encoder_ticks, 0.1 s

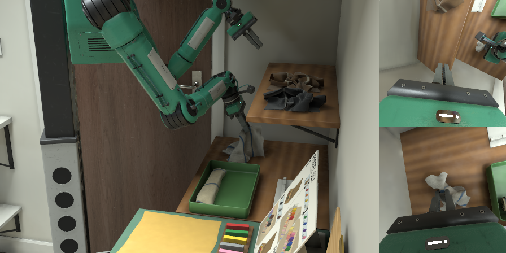R joints 30 -2 -59 76 -1 -84 81, 578 75 919, 45 -9 -89, -37 -93 -9, 12. L joints 27 -4 -10 118 8 -103 -93, 626 123 1233, 63 -25 -74, -70 23 -68, 4. Torso joints 882. Base. Camera 113 -1744 1629, 12 93 -35, 99 -13 -1
2387,2020,1372,2911,2031,1091,2972,12,2355,2003,1936,3393,2141,877,988,4,882,0,0,2048

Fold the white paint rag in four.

2384,2008,1363,2880,2032,1098,2976,8,2354,2004,1936,3393,2141,878,988,7,882,0,0,2048
